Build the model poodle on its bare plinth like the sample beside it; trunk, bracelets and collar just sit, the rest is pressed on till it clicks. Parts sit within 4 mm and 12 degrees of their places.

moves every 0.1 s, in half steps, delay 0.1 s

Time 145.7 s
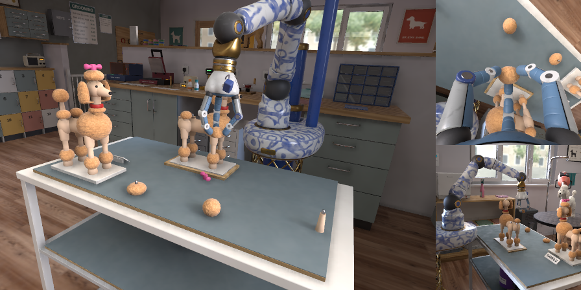C518 R501541415493599492409497542030t500477646i521512646m482511646e561453476

R448470597502516499500
R450472596502516499500
R451474598500516500500
R455478600501514502500
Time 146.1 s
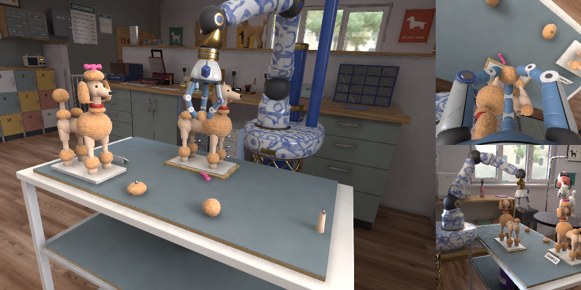C518 R490534436493599493415498552029t500478645i521512646m482511646e558447487

R458480600501514502500
R460484603503516500500
R464488606502516499500e496486539
R475498608500516500500e499484544
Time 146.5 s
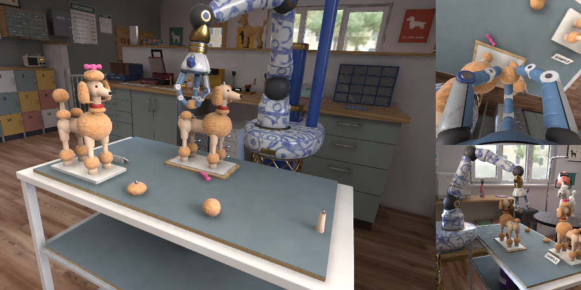C518 R481531458492599493421497561029t500478645i521512646m482511646e556443497

R490508605501516502500
R507518583501514502500
R518524553503510500500
R516516526
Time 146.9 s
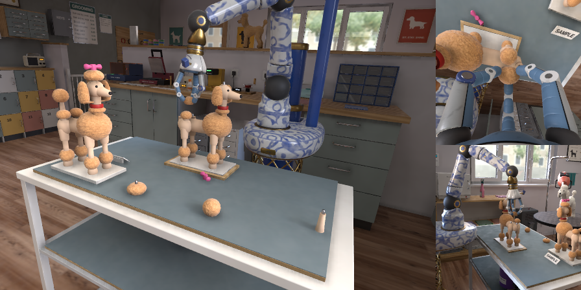C518 R480533477490599494428497569029t500478645i521512646m482511646e557440508

R507506507
R502500499500500500500
hold
hold
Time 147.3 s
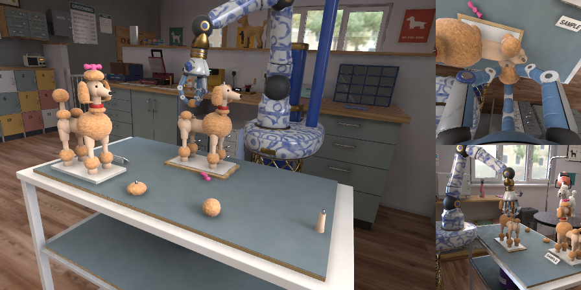C518 R482534479490599495429497570029t500478645i521512646m482511646e558439509

hold
R502514499
R502528499502500499500
R502530499
R502524499
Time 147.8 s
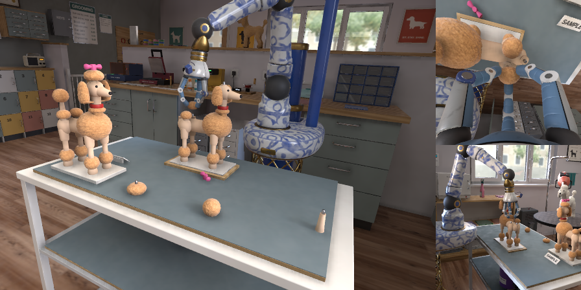C518 R482538479491599495428497570029t500477645i521512646m482511646e557440505

R501522502
R500524500
R500516500
R500506500
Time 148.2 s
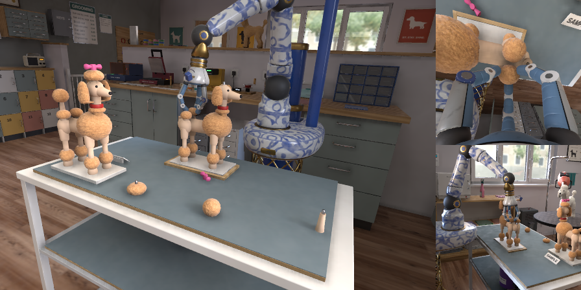C518 R482543479491599496429497570032t500477646i522513646m480512646e556441503

Ri490493496m509495496
hold
Rt501508497i488491494m512493494
R500506500t501511496i485490492m515491492
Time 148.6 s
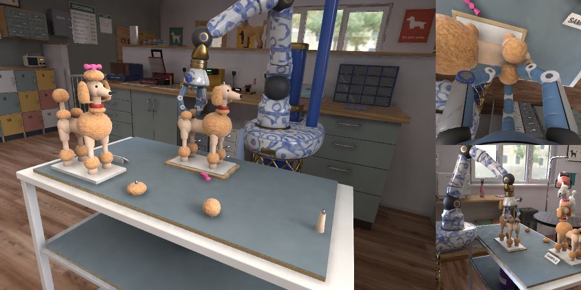C518 R482543479491599495429497570033t500477646i522513646m480512647e556441503

R499510498
hold
hold
hold
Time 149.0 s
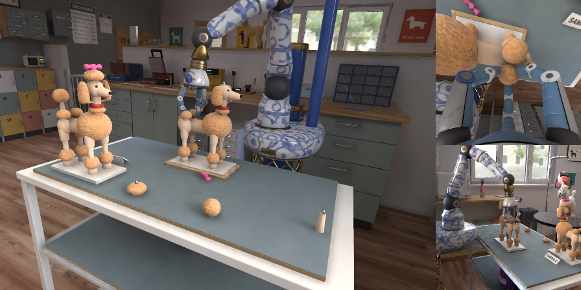C518 R482544479491599495429497570032t500477646i522513645m480512646e556441502

R500502500t500505498i492495497m508495497
R500498500t500499500i500499500m501500500
R500498500i501500500m499500500
Rt500499500i501501500m499501500
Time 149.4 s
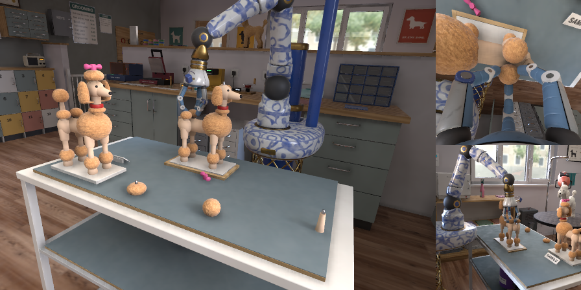C518 R482543479491599495429497570036t500475646i523514646m478513647e556441503

Rt500498500i501501500m498501500
Rt500497500i502501500
Rt500494500i504502500m495503499
Rm495502500
Rt500496501
R500496500
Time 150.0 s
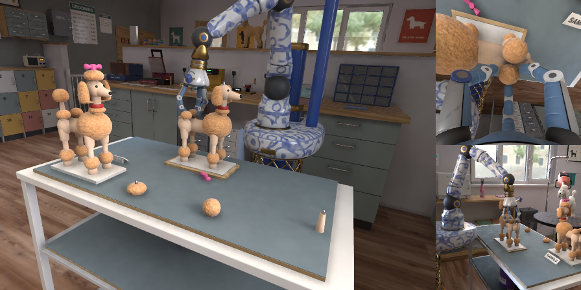C518 R482543479491599495429497570046t500469646i527516646m474516646e556441503

R500480500i500500501
R497462495t500502500i499499501m503498500
R484458470500498500500t500505500i497498501m505497500
R469466439502496499500t500505500i496497500
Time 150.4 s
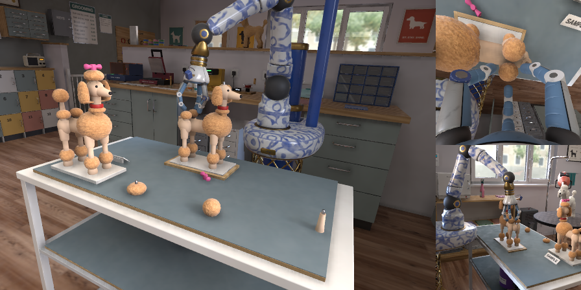C518 R482538478491599495428497570046t500469647i527516647m474515647e557440504

R476480410500496497500t500505500i495497500m505497500
R495492399499496496500t500505500i495497500
R513498396500494497500t500504499i495497498m505497498
R523502396499494498500t500502500i498499500m501499500
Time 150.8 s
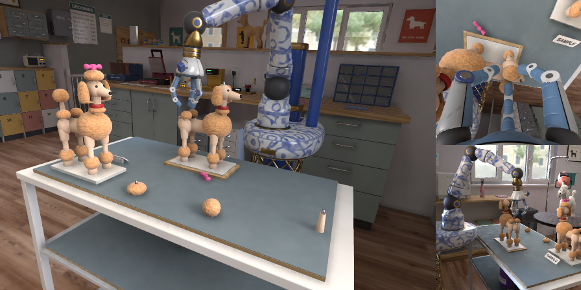C518 R478534459493600496426498567033t500475647i522513647m479512647e554446490

R533506397499494498500
R539508399498496497500m499501501e512526450
R543510401499496496500
R549512402500494497500
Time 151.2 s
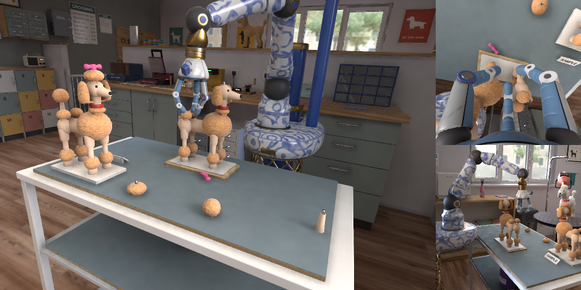C518 R486536438495600496424499565031t500477647i521512647m480512647e556451479

R551514406499494498500
R554514409498496497500
R557516411498496497500
R560518414498494497500
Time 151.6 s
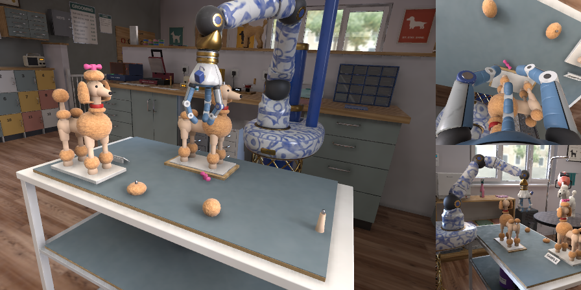C518 R497539418497600496421501562031t500477647i521512647m480512647e559457471

R563520415499494496500
R564520417
R566522420499496498500
R570524422498494497500
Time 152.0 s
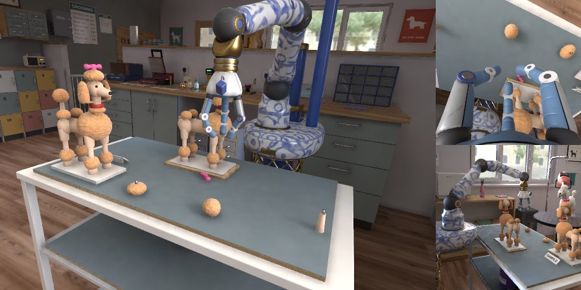C518 R510544400500600496419502559031t500477647i521512647m480512647e562465463

R573526427499494496500
R574528431499494496500
R578532433498494497500
R581534438498494497500
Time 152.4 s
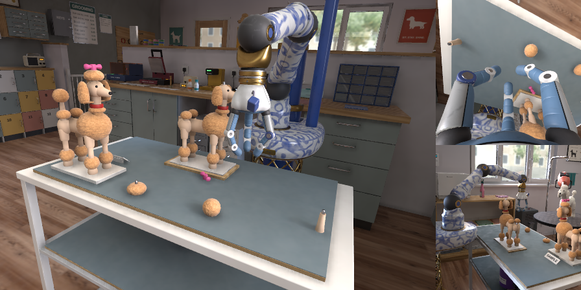C518 R526549384502600496417504556031t500477647i521512647m480512647e565473455

R586538445e529542472
R586540452499496498500e534542476
R590544464498494497500
R592548478499494496500
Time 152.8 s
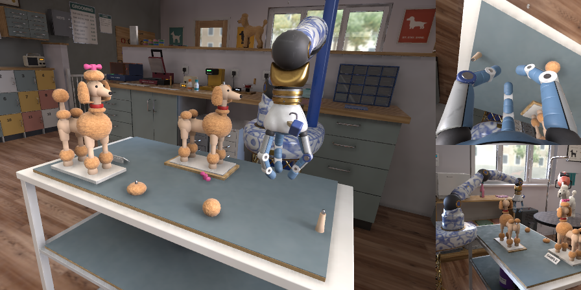C518 R545558373504600496415505553031t500477647i521512647m480512647e572482450

R590554496499496496500
R585554509499496496500
R570546520498496497500
R550534523499496498500
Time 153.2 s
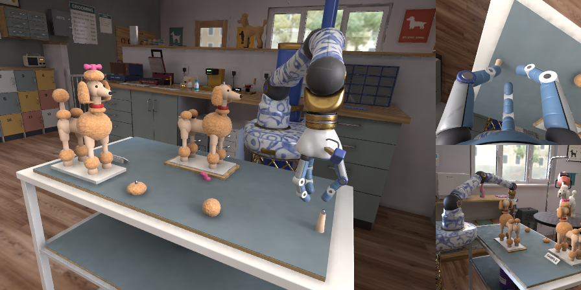C518 R563569373507600496414508550031t500477647i521512647m480512647e581483451

R526518516
hold
hold
hold
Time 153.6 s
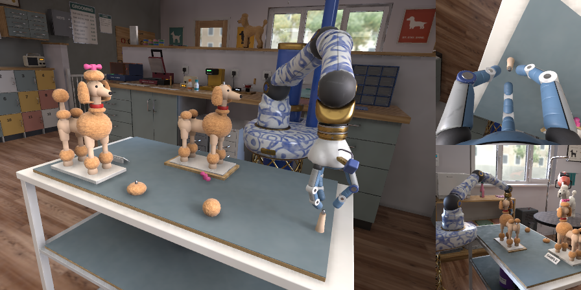C518 R568572376507600496413508549031t500477647i521512647m480512647e583481452

hold
R500516500
R500532500
R499548498
R497554500t500503500i497498500m503498500
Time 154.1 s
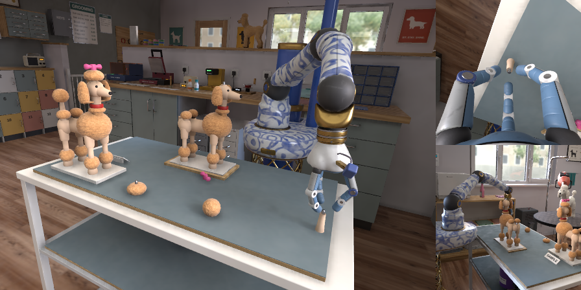C518 R568577376507600496413508549031t500477647i521512647m480512647e583484451

R498544501t500505500i495497500m505497500
R501524502t500505500
R501510502t500505500i495497500m505497500
Rt500505500i495497500m505497500
